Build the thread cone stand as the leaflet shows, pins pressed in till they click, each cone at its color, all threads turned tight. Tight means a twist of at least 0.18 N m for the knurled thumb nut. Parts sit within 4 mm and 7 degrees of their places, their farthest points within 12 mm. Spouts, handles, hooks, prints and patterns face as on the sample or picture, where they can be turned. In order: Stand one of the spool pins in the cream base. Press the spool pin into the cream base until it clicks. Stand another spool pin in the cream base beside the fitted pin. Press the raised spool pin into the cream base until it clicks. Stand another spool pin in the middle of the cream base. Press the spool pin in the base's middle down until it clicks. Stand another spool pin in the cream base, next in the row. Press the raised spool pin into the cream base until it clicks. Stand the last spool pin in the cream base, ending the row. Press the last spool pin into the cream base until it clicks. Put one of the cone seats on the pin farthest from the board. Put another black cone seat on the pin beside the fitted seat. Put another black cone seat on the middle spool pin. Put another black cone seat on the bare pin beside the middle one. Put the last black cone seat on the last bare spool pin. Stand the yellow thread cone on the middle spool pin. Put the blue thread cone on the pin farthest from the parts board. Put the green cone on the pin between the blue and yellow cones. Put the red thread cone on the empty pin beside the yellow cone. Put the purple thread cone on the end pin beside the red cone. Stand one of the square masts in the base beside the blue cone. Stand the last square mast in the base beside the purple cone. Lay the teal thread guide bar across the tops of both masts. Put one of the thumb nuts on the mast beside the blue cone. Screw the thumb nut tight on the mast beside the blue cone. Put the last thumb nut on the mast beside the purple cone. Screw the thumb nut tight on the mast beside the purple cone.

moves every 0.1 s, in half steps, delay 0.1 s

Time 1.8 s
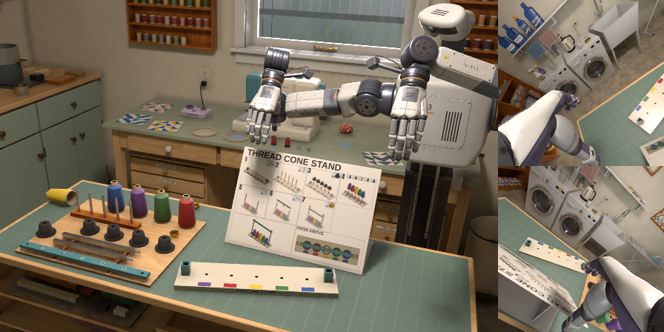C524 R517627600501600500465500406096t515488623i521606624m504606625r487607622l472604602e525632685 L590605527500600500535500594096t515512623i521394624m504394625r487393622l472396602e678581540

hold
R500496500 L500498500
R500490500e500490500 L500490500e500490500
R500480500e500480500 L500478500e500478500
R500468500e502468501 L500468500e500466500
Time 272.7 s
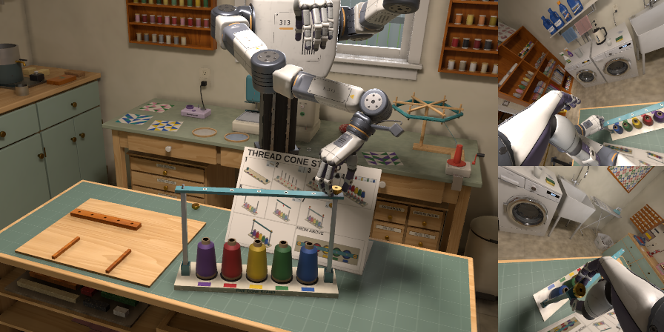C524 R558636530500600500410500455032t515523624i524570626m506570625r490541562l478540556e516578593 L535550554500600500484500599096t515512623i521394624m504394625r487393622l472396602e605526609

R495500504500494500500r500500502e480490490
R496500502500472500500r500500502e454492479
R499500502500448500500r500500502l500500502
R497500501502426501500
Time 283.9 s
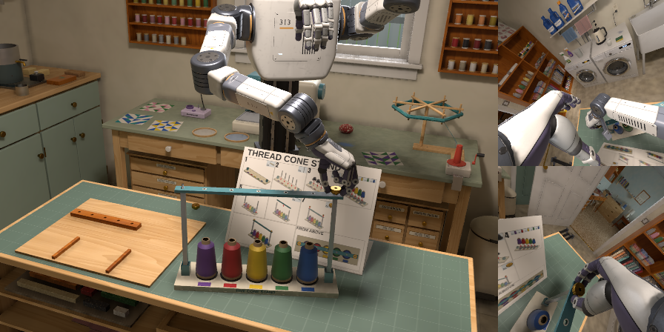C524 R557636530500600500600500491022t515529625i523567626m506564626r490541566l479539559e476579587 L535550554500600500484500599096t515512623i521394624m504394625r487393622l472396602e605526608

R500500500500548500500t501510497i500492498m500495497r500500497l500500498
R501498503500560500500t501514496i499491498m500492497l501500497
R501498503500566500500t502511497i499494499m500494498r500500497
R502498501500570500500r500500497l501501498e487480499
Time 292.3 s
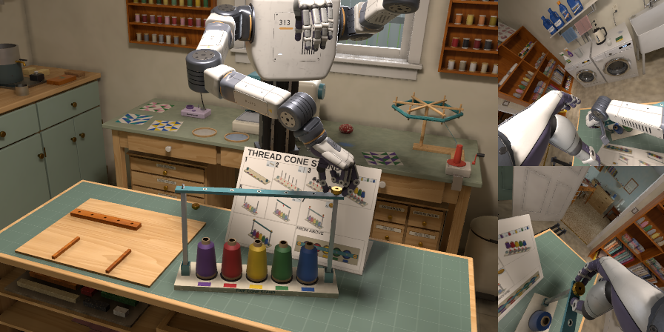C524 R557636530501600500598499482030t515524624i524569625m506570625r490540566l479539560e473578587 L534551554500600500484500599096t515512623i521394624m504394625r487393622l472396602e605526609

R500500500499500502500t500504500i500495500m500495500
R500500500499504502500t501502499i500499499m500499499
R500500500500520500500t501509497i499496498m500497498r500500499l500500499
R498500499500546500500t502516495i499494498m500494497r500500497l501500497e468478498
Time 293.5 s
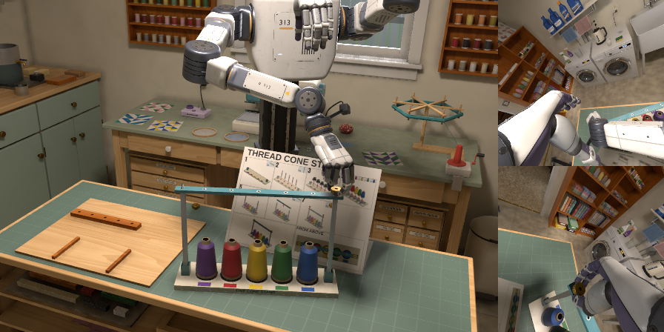C524 R557637530500600500547501412018t514531624i524565625m506564625r490541559l479540554e471572586 L534550554500600500484500599096t515512623i521394624m504394625r487393622l472396602e605526609

R501500498500610500500
R501500498500612500500m500494497r500501498l500501498
R503500499500612500500e611514512
R503500499502610501500
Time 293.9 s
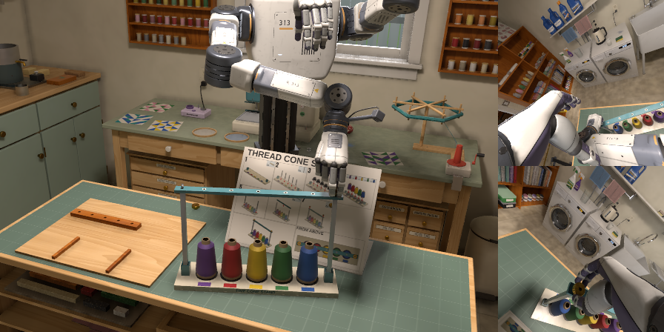C524 R557637530501600500471500404018t514531624i524565625m506564625r490541557l478541552e487574585 L534550554500600500484500599096t515512623i521394624m504394625r487393622l472396602e605527609

R502500501502596501500
R502500501502574501500m500494498r500501500
R499500502501544503500t501507498i499496499m500497499
Rt500499500i500501500m500501500r500499500
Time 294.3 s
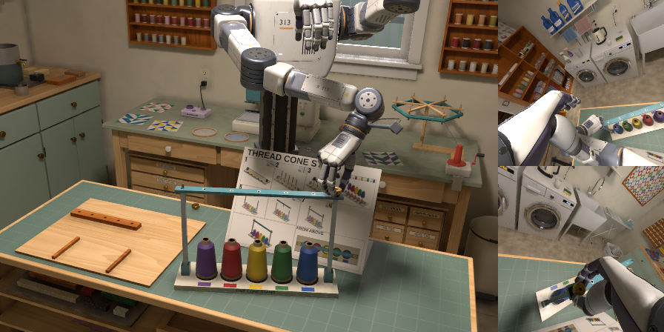C524 R558637530500600500417500445018t514531624i524565625m506564625r490542556l478542551e511576590 L535551554500600500484500599096t515512623i521394624m504394625r487393622l472396602e605526609

R499500502500500500500t500498500i500502500m500502500r500499500
R500500500500494500500t500496500i500504500m500504500
R498500499500478500500
R500500500500454500500t500497500m500501500r500500501l500500501e439494477
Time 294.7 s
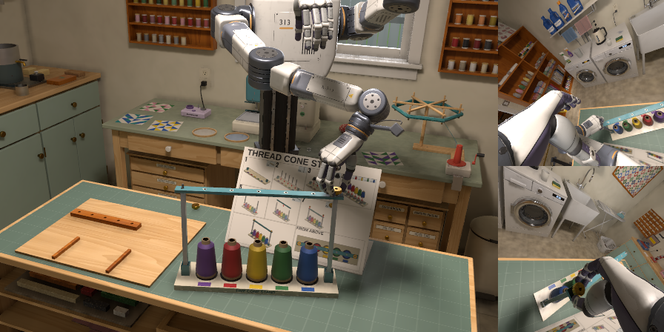C524 R558637530500600500414500450024t514528624i524568625m506567625r490542556l478542551e513576592 L534550554500600500484500599096t515512623i521394624m504394625r487393622l472396602e605526609

R498500499500428500500t501497500m500501500r500499502l500499503
R497500501501406498500r500499505l501497504
R497500501501394498500l501499504e384486480
R497498501501388498500m501501500r499501505
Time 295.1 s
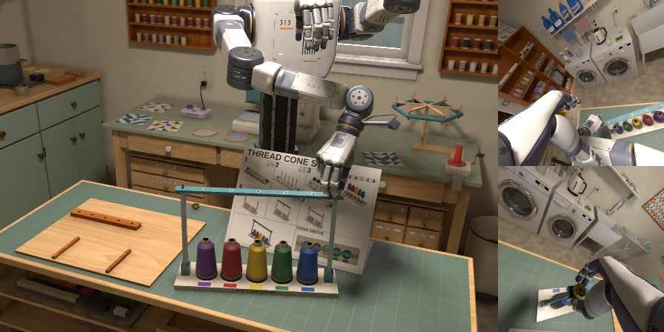C524 R558637530499600500448500415029t515525624i524570625m506569625r490541559l478540553e496575587 L535551554500600500484500599096t515512623i521394624m504394625r487393622l472396602e605526609

R499498502500390500500r500500505l500500502e397486497
R501500503501390498500r500499504l500500502
R502500501501400498500r500500502e436486504
R499500497499414497500r500500501l500500502e458480502
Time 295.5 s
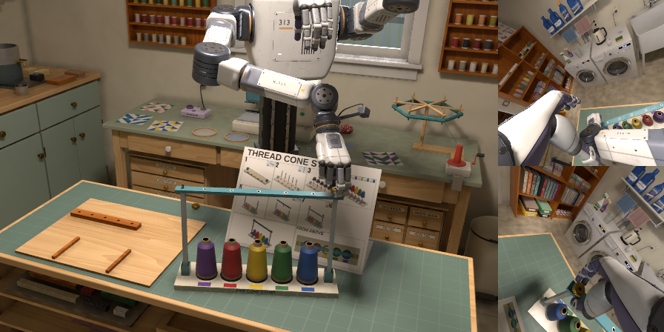C524 R557637531499600501527501404030t515524624i524570625m507570625r490540565l478540557e475572585 L534550554500600500484500599096t515512623i521394624m504394625r487393622l472396602e605526609

R500498496499422497500
R499500497501428498500
R499498497500432500500l501500501
R499500497500434500500
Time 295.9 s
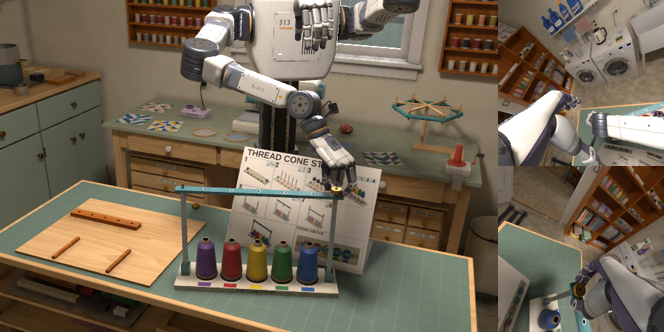C524 R557637530499600500577501436030t515524624i524570625m507570625r490540566l478540559e469570586 L534550554500600500484500599096t515512623i521394624m504394625r487393622l472396602e605526609

R501500498500436500500
R501500498498438499500
R501500498499450497500t500508500i500495500m500491500
Rt500509500m500490500
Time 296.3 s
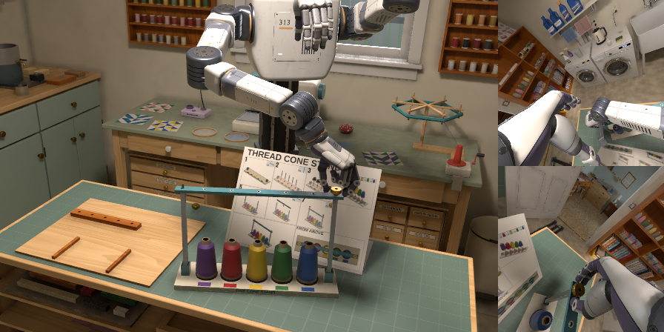C524 R557636530499600500597501478030t515524624i524570625m507570625r490540566l479540559e473576586 L534550554500600500484500599096t515512623i521394624m504394625r487393622l472396602e605526609

R500500500500496500500t500504500i500495500m500495500
R499500502499504502500t500498500i500495500m500501500
R499500502500514500500t500505499i500498500m499497499
R498500499500538500500t501512497i499496499m499493498r500500498l500500498e473480497
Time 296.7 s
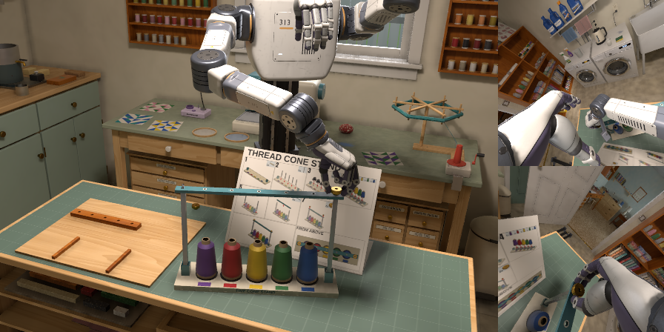C524 R557636530500600500599500487022t515527625i524564626m507565626r490540566l479540559e475577586 L535550554500600500484500599096t515512623i521394624m504394625r487393622l472396602e605526609

R498500499500558500500r500500497
R500500500500566500500t502512497i499496498r500500497l501500497
R501500503500566500500i499495498r500500497e485474497
R501500503500568500500r500500497l501500498e492500502
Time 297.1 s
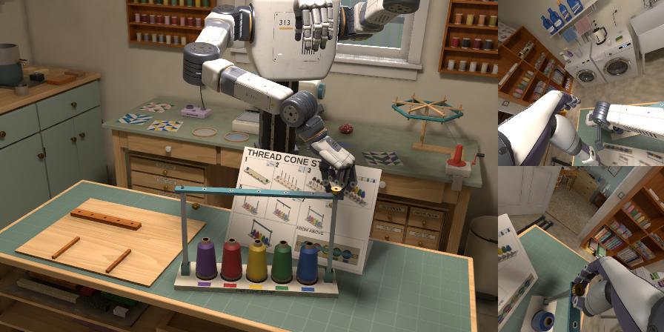C524 R557637530500600500588500452019t514530624i524564626m506563625r490540563l479540557e470572586 L534551554500600500484500599096t515512623i521394624m504394625r487393622l472396602e605526609

R502500501500572500500r500500497l500500498
R501500498500578500500t503512496i499494498m500494497r500500497l500500498
R501500498500584500500t503514496i499493498m500493497l500500498
R503500499500596500500t503516495i499492498m500492497r500501497l500501498
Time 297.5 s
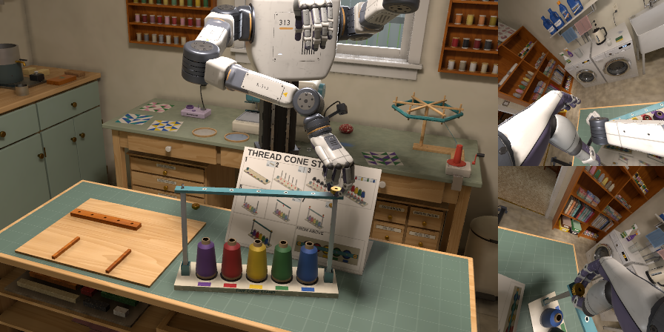C524 R557637530500600500552500415019t514530624i524564625m506563625r490540560l479540554e470572586 L534550554500600500484500599096t515512623i521394624m504394625r487393622l472396602e605526609

R503500499500606500500t502516495l500501498
R503500499500612500500e597510501
R501500498500612500500r499501499l500501499
R501500498500612500500
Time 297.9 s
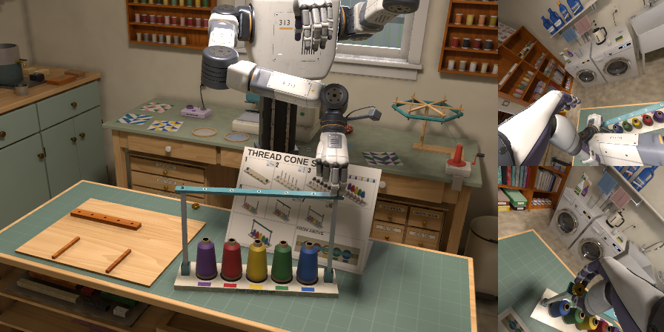C524 R557637530501600500480500402018t515530624i524564625m506563625r491541557l479541552e485575585 L534550554500600500484500599096t515512623i521394624m504394625r487393622l472396602e605526609

R502500501502604501500
R502500501502584501500r500502499
R501500503502558501500t502510497i499495498m500495498r500501499
R499500502502528501500t500502500i500499500m500499500r500499500
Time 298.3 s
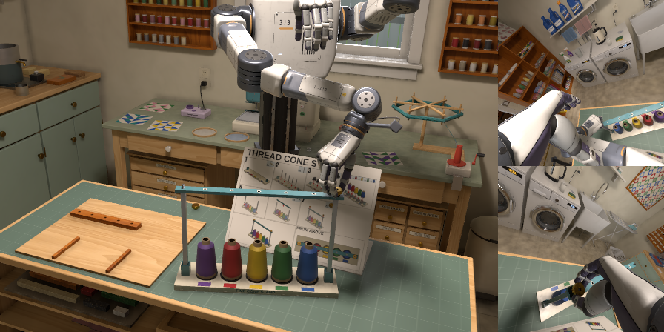C524 R558637530501600500419500441018t514530624i524564625m506563625r490542556l478542551e508577590 L535550554500600500484500599096t515512623i521394624m504394625r487393622l472396602e605526609

Rt500499500i500502500m500502500
R497500501500498500500t500497500i500504500m500504500e498492496
Rt500496500i500505500m500505500
hold
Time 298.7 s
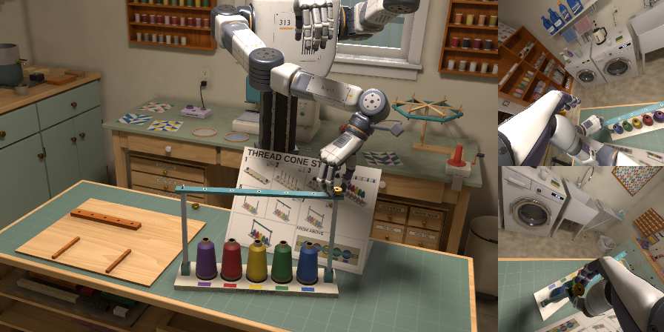C524 R558637530500600500413500451023t514528624i524566625m506565625r490541556l478542551e513576592 L534550554500600500484500599096t515512623i521394624m504394625r487393622l472396602e605526609

Rm500503500r500500502l500499501
R502500501500494500500t501499500r500500504l500500503
R500500500500472500500t501499500i499500500r500499503l500499503
R498500499500446500500r500499506l501497504
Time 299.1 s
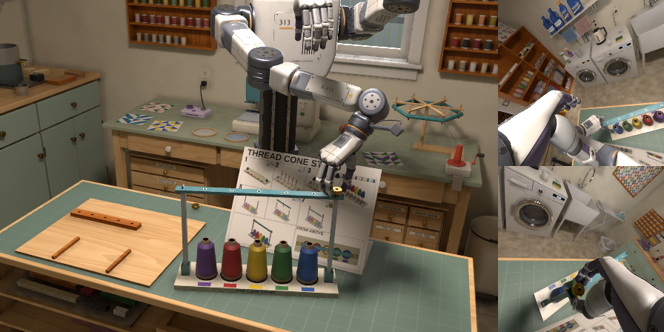C524 R558637530500600500414500449030t514525624i524570625m506570626r490541558l478541553e513576591 L535550554500600500484500599096t515512623i521394624m504394625r487393622l472396602e605526609

R496500500500424500500l501498504
R496500500500410500500r500500504l501499503e398492477
R497500501500406500500r500500502
R499498502501404498500r500500502l500500502e402486489
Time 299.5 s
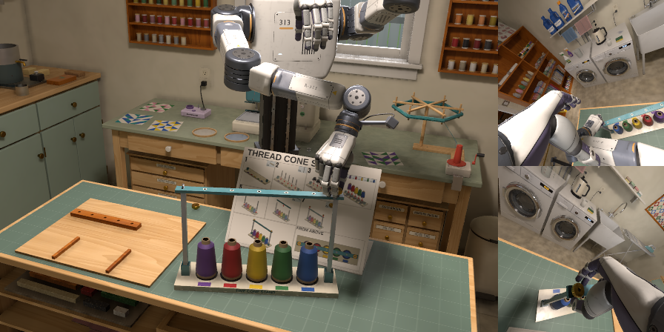C524 R557637530500600500450500413030t515524624i523570625m506570625r490540564l479539558e495576587 L534550554500600500484500599096t515512623i521394624m504394625r487393622l472396602e605526609

R501498503501404498500
R500500500500404500500
R500500500501404498500e433490504
R498500499501408498500
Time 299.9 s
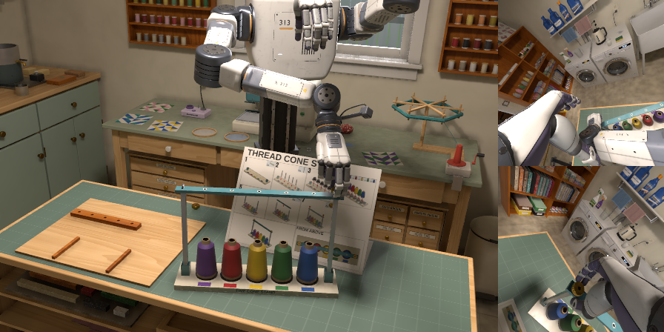C524 R557637530499600500520500402031t515524624i523570625m506570625r490540566l478539559e476574586 L535550554500600500484500599096t515512623i521394624m504394625r487393622l472396602e605526609

R499498497499420497500e468482501
R499500497499428497500
R499498497501432498500
R499500497500434500500
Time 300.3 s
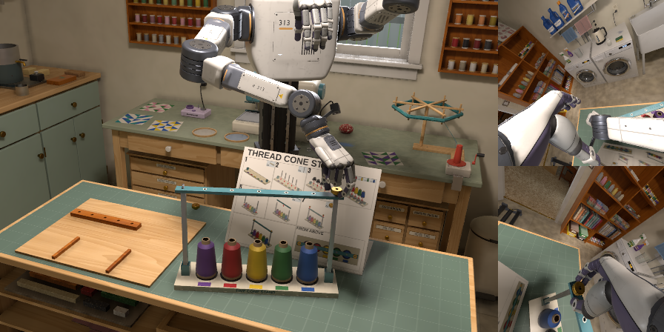C524 R557637530500600500573500432031t515524624i523570626m506570625r490540566l478539559e468571586 L534551554500600500484500599096t515512623i521394624m504394625r487393622l472396602e605527609

R499500497500434500500
R500500500500436500500
R500500500500442500500
R500502500500460500500t500504500i500495500m500495500
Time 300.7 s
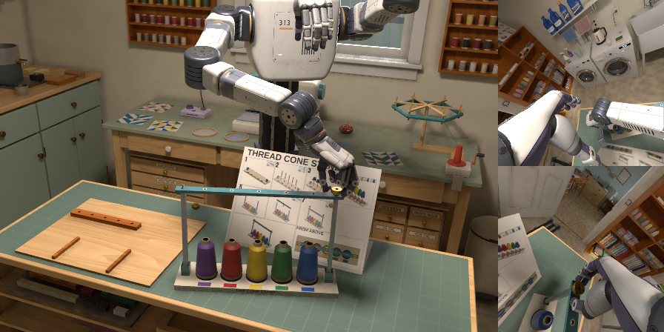C524 R557636530500600500596500473031t515524624i523570626m506570625r490540566l478539559e472576586 L534550554500600500484500599096t515512623i521394624m504394625r487393622l472396602e605526609

hold
R500500500500500500500t500504500i500494500m500494500
R498500499500506500500t500504500i500494500m500499500
R498500499498518499500t500504500i500499499
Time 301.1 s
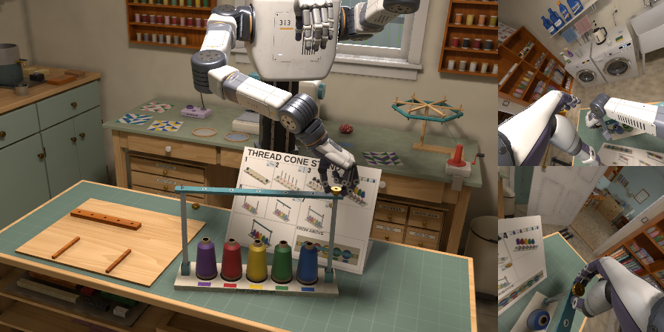C524 R557637530500600501599500490022t515528624i524565626m506566626r490540566l478539559e476578586 L535550554500600500484500599096t515512623i521394624m504394625r487393622l472396602e605526609

R498500499500542500500t500503499i500498499m500497499e467478500
R500500500499560502500t501509497i499495498m500493497r500500498l501501498
R500500500499566502500t502510497i499493498m500492497r500500497
R501500503500568500500t502511497r500500497l501501497e484476499
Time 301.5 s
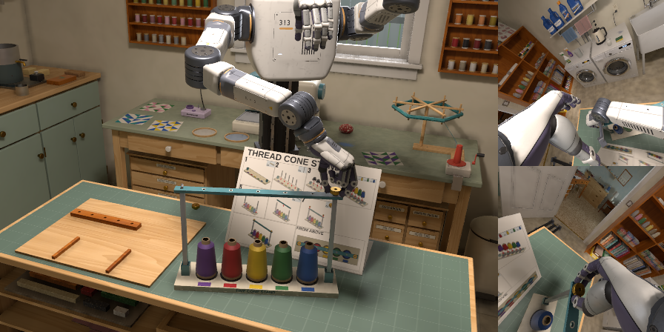C524 R557637530499600500593501463020t514529624i524564625m506565625r490540566l479539559e470574586 L534550554500600500484500599096t515512623i521394624m504394625r487393622l472396602e605526609

R501500503501570498500r500500497
R502500501501572498500r500500497l500500498
R503498499500574500500r500500497l500500498
R503498499500582500500i499494499m500493498r500500497l500500498
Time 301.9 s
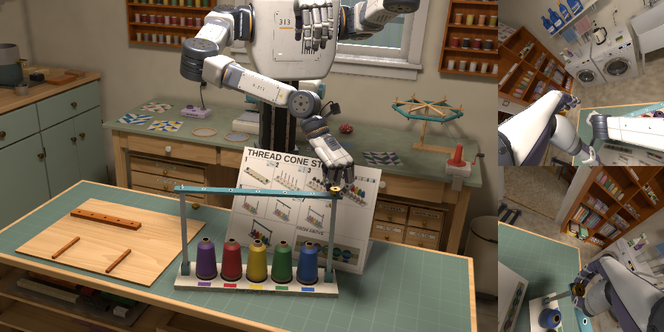C524 R557637530500600500563500423019t515530624i524563625m506564625r490540562l479540556e469570586 L534550554500600500484500599096t515512623i521394624m504394625r487393622l472396602e605526608

R503500499500596500500t503513496i498493498r500501497l500501498e558506495
R503500499500606500500t503515496i498492498m500492497l500501498
R503500499500610500500m499491497r500501498l500501498e594512502
R503500499500612500500l500501498
